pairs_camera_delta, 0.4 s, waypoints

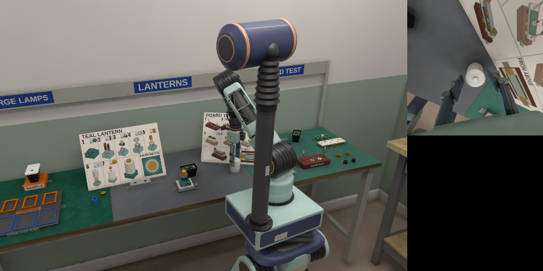R 168 130 1695, 2 91 42, 44 -39 81, 68. Base. Camera 907, -2 -91 -42

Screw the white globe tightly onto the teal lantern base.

position x=+1 y=+2 z=+1 rotation rx=+0.6 ry=+0.1 rz=+0.4 grip=-21 | base forward=+0 left=+0 turn_left=+0.0
